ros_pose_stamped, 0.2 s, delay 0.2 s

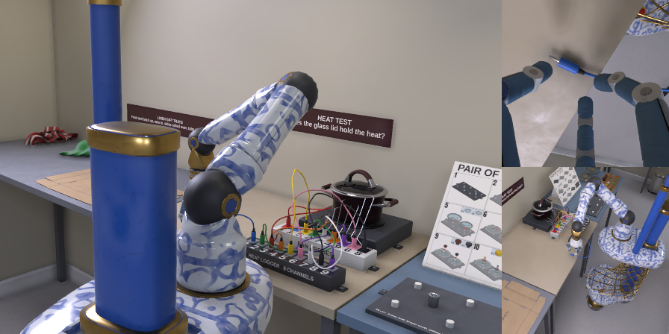R 368 249 51, -3 0 -100, -97 24 3, 40, tips 0 -47 147, 16 9 146, -16 9 147. Base. Camera -775 -555 590, 84 48 -24, 50 -87 4
pose: {position: {x: 0.3685, y: 0.2490, z: 0.0510}, orientation: {x: 0.614, y: -0.789, z: -0.013, w: 0.012}}
gripper: {position: 0.0400}
thumb: {thumb_x: 0.0000, thumb_y: -0.0466, thumb_z: 0.1468}
index: {index_x: 0.0163, index_y: 0.0095, index_z: 0.1464}
middle: {middle_x: -0.0161, middle_y: 0.0093, middle_z: 0.1468}
base: {forward: 0.0000, left: 0.0000, turn_left: 0.000}

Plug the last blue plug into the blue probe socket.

pose: {position: {x: 0.3690, y: 0.2486, z: 0.0266}, orientation: {x: 0.618, y: -0.786, z: -0.012, w: 0.012}}
thumb: {thumb_x: 0.0000, thumb_y: -0.0467, thumb_z: 0.1468}
index: {index_x: 0.0165, index_y: 0.0095, index_z: 0.1463}
middle: {middle_x: -0.0163, middle_y: 0.0093, middle_z: 0.1468}
